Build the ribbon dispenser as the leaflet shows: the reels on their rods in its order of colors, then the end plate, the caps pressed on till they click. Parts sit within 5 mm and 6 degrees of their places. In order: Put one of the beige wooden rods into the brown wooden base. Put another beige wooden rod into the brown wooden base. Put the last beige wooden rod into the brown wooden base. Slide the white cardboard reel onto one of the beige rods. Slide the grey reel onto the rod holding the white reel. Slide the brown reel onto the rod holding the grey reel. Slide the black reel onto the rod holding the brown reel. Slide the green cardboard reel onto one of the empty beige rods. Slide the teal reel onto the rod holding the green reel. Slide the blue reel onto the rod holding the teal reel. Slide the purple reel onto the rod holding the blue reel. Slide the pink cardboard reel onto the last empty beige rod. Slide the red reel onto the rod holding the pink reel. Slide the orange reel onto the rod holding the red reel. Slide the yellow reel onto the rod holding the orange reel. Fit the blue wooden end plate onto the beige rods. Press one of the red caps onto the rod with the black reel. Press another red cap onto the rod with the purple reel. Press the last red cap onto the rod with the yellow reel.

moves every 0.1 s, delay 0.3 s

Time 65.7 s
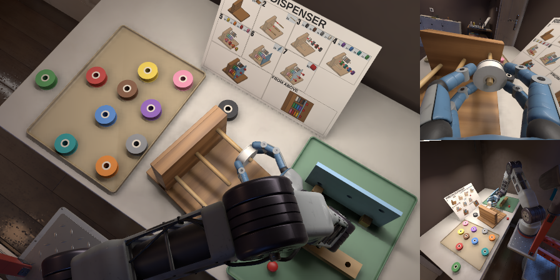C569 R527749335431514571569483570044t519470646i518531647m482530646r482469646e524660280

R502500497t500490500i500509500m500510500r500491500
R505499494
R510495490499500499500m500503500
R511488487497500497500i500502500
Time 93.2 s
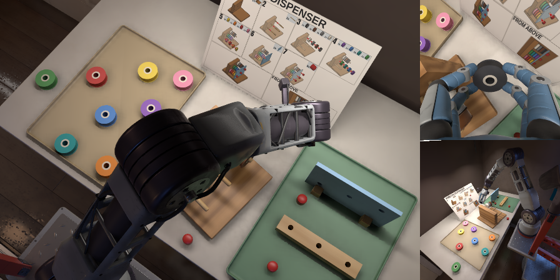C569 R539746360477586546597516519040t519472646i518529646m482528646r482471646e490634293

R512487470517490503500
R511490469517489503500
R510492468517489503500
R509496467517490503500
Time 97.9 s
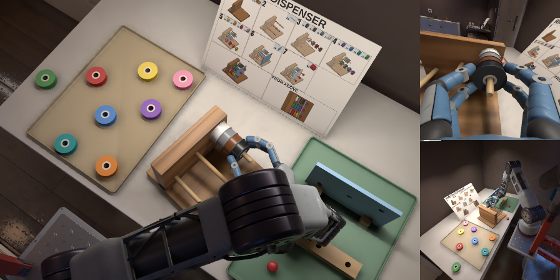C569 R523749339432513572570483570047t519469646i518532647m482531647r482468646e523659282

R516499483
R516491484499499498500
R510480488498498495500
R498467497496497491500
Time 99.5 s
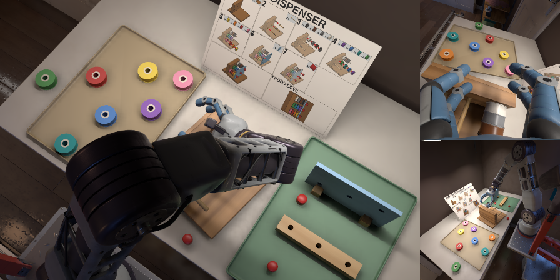C569 R493726350437556553546472584065t518460646i518541647m482541647r482460646e476624282

R448506527495495487500
R448508527494495487500
R448509526494495486500
R448509527495495486500
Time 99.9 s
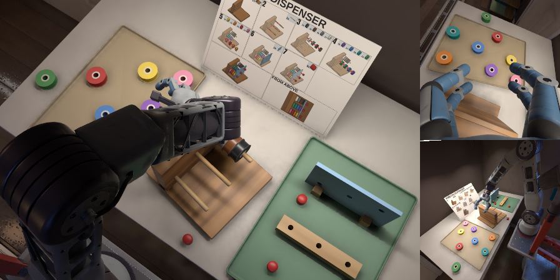C569 R471728361446572543534472590065t518460646i518541647m482541647r482460646e459619282

R448510527495494487500
R448512527494494488500
R448513527494495487500
R447514527495495487500
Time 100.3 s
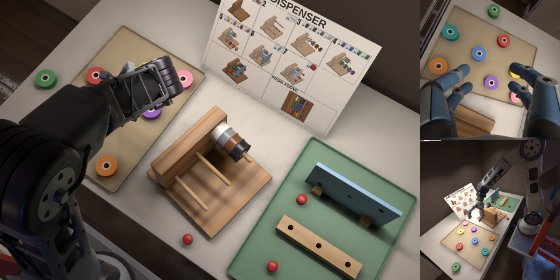C569 R450732371459585533522474594065t518460646i518541647m482541647r482460646e449618284

R447516527495495488500
R448517527495495488500
R448519526495495487500
R449520526495495487500
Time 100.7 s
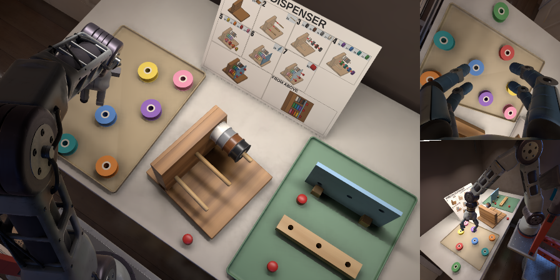C569 R426738383475595521508481598065t518460646i518541647m482541647r482460646e439622298

R450522525495495487500
R451525525495495487500
R452528524495495487500
R458530521495495488500
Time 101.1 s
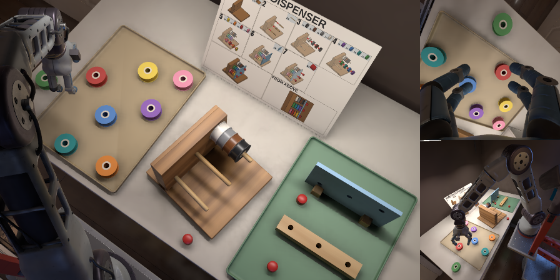C569 R408745393491599513499487599065t518460646i518541647m482541647r482460646e429628310

R466530516495496489500
R477524511497497492500
R487517506499498495500
R495508502
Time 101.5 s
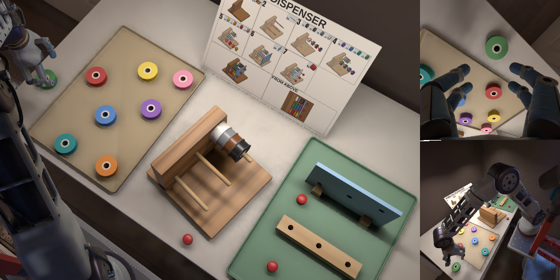C569 R389756402509599505490496599065t518460646i518541647m482541647r482460646e413642326

hold
hold
R500506501t500502500i500498500m500498500r500502500
R500513502t500505500i500495500m500495500r500505500
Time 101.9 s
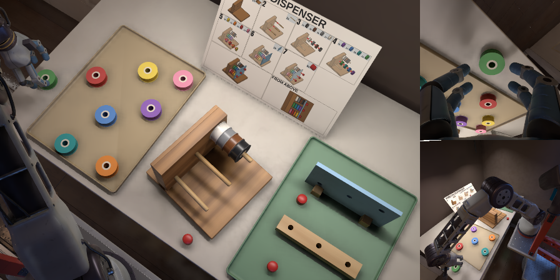C569 R383764405517598503487500599065t518460646i518541647m482541647r482460646e405651332

R500522503499500500500
R500526503t500505500i500495500m500495500r500505500
R500523502t500504500i500495500m500495500r500505500
R501514500t500504500i500495500m500495500r500505500
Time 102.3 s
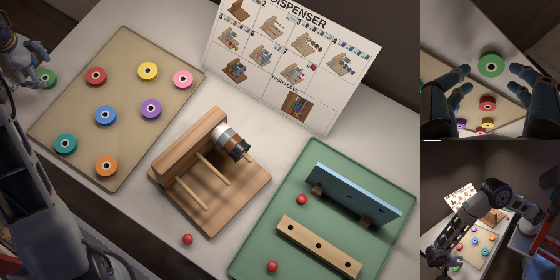C569 R383766406517598503487500599061t518462646i518539647m482539647r482461646e405652333

R500506499t500504500i500495500m500495500r500505500
Rt500504500i500495500m500495500r500505500
Rt500499500i500499500m500495500r500505500
Ri500501500m500499500r500501500
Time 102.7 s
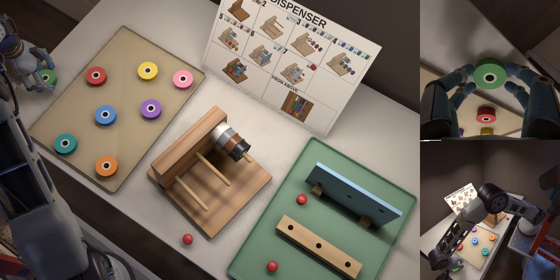C569 R383775406517598502487500599049t518468646i518533647m482533647r482468646e404657337

Rt500505499i500492498m500493498r500507498
R500496500t500511498i500484496m500485496r500515496
R501490500t500515497i500478494m500479494r500520494
R502479500501501501500
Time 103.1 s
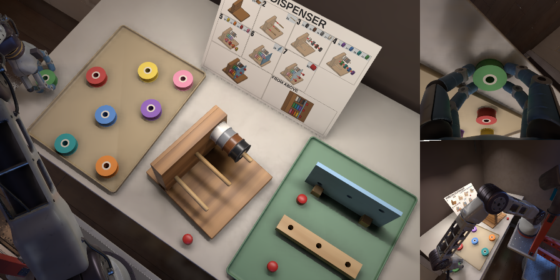C569 R383775406517599502487500599048t518468646i518532647m482530647r482470647e404657337

R505469498502501503500
R512459493503502506500m500482495
R520456487504502508500i500481495
R529458481506503510500
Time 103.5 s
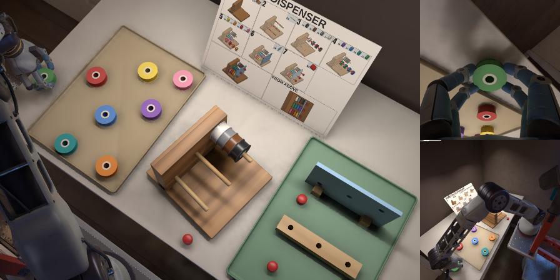C569 R383770406516599503488499599043t518470646i518529646m482527646r482473646e406652333

R535462476506503511500
R541467473506503511500
R543471471506503511500
R545475470505504511500
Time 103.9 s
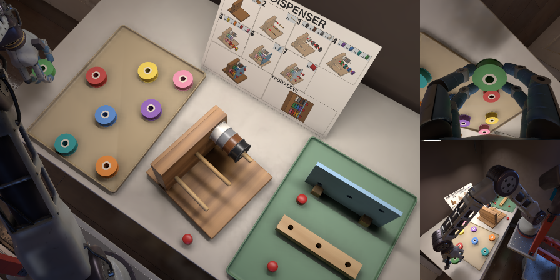C569 R392753400504599510491491599043t518470646i518529646m482527646r482473646e419635319

R546477469505504511500
R547481468506504510500
R548482467506503510500
R548485467505503510500
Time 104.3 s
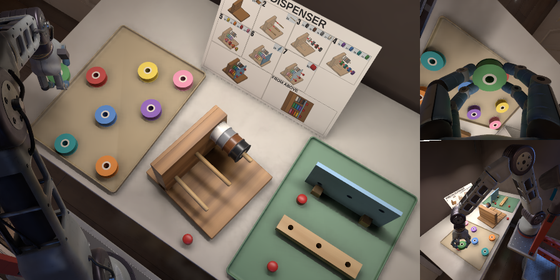C569 R410741388488598518499482598043t518470646i518529646m482527646r482473646e433623300

R549486467505504511500
R548488467505504510500
R548489467506503510500
R548491467506503510500
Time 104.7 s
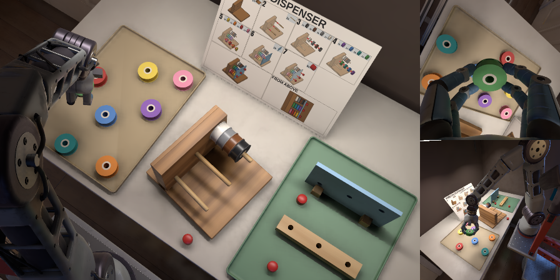C569 R426735377476593526506474596043t518470646i518529646m482527646r482473646e440618286

R549493467506503511500
R548494467505503511500
R548495467505503510500
R548496466506503510500
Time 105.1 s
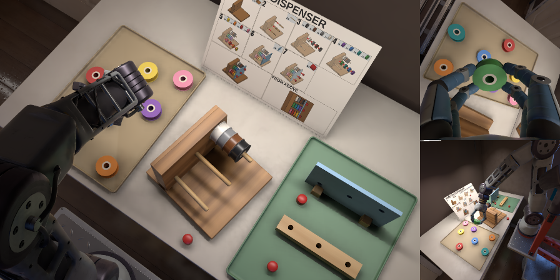C569 R446730363464586536515467593043t518470646i518529646m482527646r482473646e444616273

R548498466506503511500
R548500466506503511500
R548502467505503511500
R548503467505503511500
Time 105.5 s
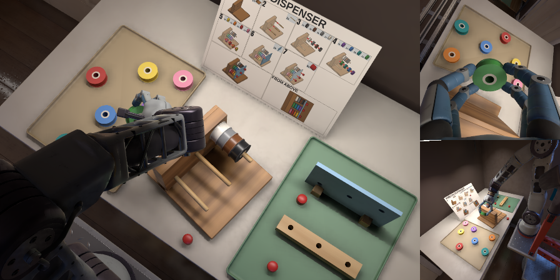C569 R468726348452574547527461588043t518470646i518529646m482527646r482473646e451616270

R548505466505503511500
R548508466506502511500
R548511467506502511500
R547514467505503511500
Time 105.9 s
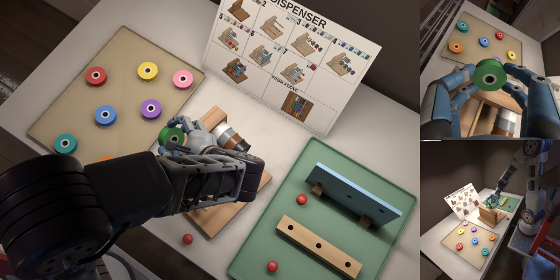C569 R485726336444562555537459583043t518470646i518529646m482527646r482473646e463618272

R546517467505503511500
R545523468506503511500t500514496
R543528470506503511500
R537534473506503511500
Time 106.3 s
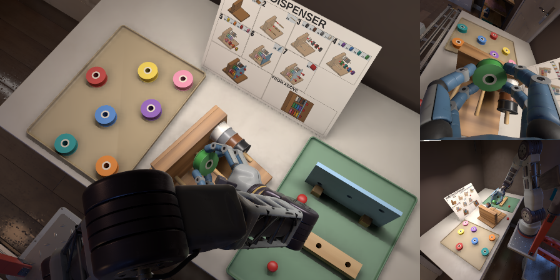C569 R505729323439548563547458578043t518470646i518529646m482527646r482473646e486626270

R532540477506503511500
R524544483506503511500
R516543488505503509500
R508533494503502506500
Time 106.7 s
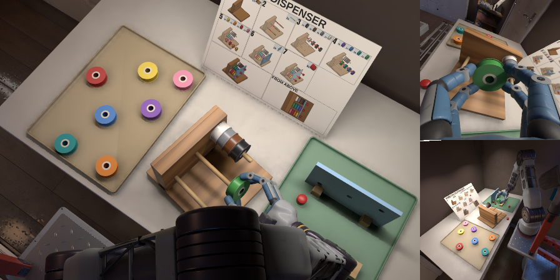C569 R524741309435530570558460571043t519470646i518529646m482527646r482473646e516647262

R503521497502501504500
R500510500
R500504500
hold
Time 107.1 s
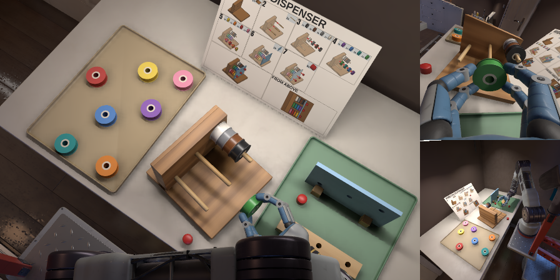C569 R530755305435518574565462566043t519470646i518529646m482527646r482473646e527661259

hold
R496500504
R492500510501500501500
R485500518502500502500
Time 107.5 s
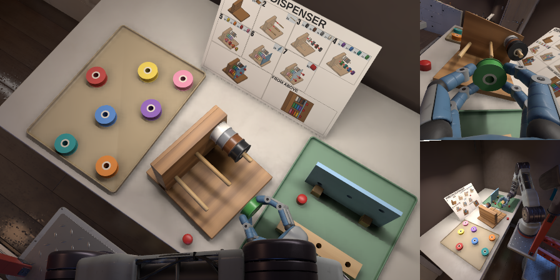C569 R530758305435516574565463566043t519470646i518529646m482527646r482473646e529664259

R480500523502500503500
R479500523502500502500
R482500520i501481494m501483495r501517495
R485500516501500501500
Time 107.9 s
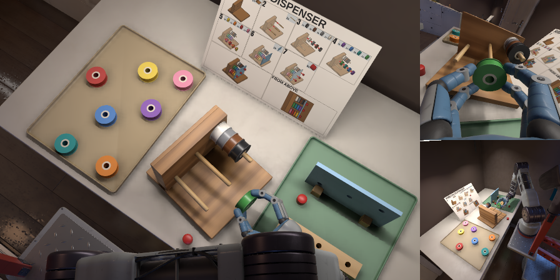C569 R526758310434514574566463565043t519470646i518529646m482527646r482473646e529664262

R487499513
R488500512
R489499512
R491500509
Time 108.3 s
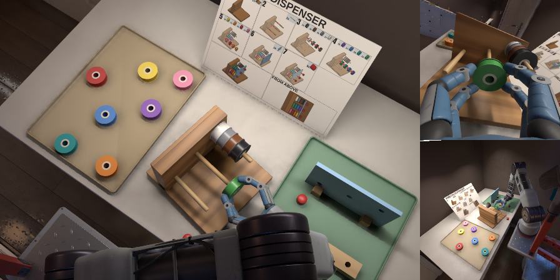C569 R518758319434511574567463565043t519470646i518529646m482527646r482473646e528663269

R494500505i501481495m501483496r501517496
Ri501481495m501483496r501517496
Ri501481495m501483496r501517496
Ri501481495m501482495r501518495
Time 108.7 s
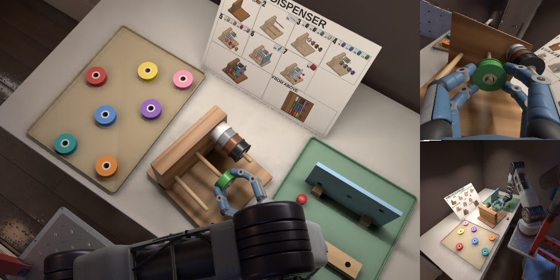C569 R515758322434511574567463565043t519470646i518529646m482527646r482473646e527662271

R500500501i501481495m501482495r501517495
Rt499511497i501485496m501487496r501513496
R500500500t500504499i500495499m500495499r500505499
R501500499t500499500i500501500m500501500r500499500
hold
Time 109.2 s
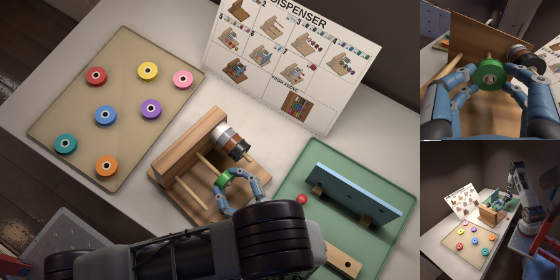C569 R514758323434511574567463565043t519470646i518529646m482527646r482473646e527662272

Rt500499500r500499500
Rt500499500i500501500m500501500
Rt500497500i500503500m500503500r500498500
Rt500493500i500507500m500509500r500492500
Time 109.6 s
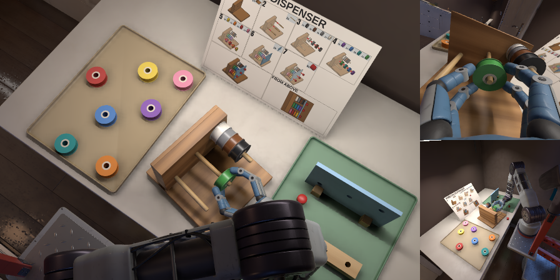C569 R514758323434511574567463565046t519469646i518531646m482529646r482471646e527662272

Rt500491500i500510500m500511500r500487500
R502500497t500494500i500507500r500490500
R506499494r500495500
R511493491498501500500
